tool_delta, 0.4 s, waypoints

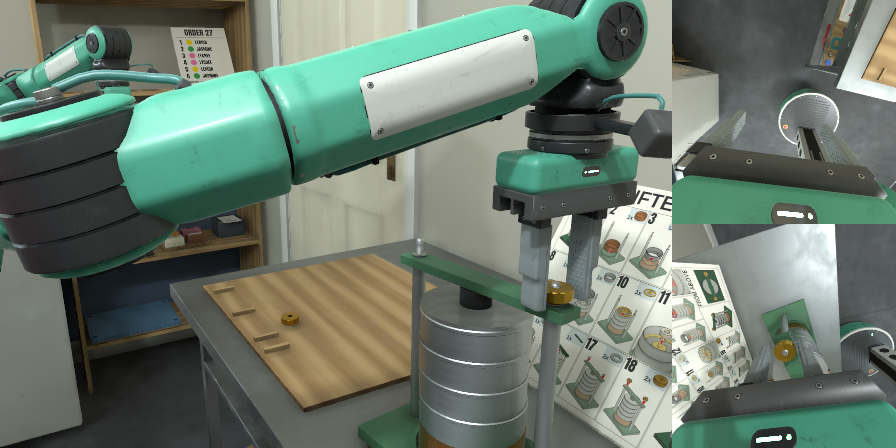R 187 186 456, 0 100 1, -91 1 -42, 40. L -475 144 1245, 0 100 0, 51 0 -86, 110. Base. Camera 419, -1 26 97, 100 2 0

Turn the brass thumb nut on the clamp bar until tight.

R500499500500500395500 L500500500500500500500 B500500500
